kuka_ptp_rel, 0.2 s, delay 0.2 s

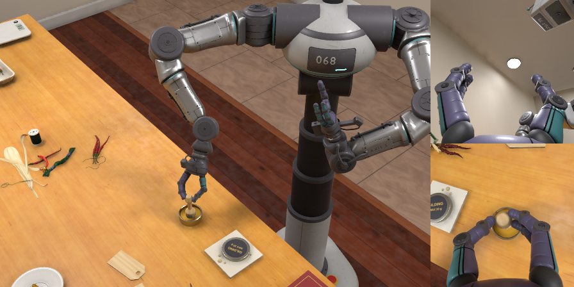R joints 96 68 41 113 17 46 21, 356 -324 76, 62 -19 -76, -36 -93 -6, 16, tips 0 -13 96, 8 12 97, -8 15 96. L joints 73 14 72 86 -112 93 103, 308 -33 359, -3 -35 94, -100 4 -1, 69, tips 0 41 96, 8 -40 97, -8 -40 97. Torso joints 484. Camera 1211 -114 994, -75 -12 -65, -13 99 -4

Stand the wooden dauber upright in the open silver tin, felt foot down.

R: PTP_REL {A1 3.33, A2 2.41, A3 -0.70, A4 3.43, A5 2.03, A6 1.83, A7 -2.97}
R: GRIP(35.2)
R: SET_thumb({thumb_x 0.0, thumb_y -7.9, thumb_z 0.0})
R: SET_index({index_x 0.0, index_y 8.8, index_z 0.0})
R: SET_middle({middle_x 0.0, middle_y 7.9, middle_z 0.0})
L: GRIP(69.7)
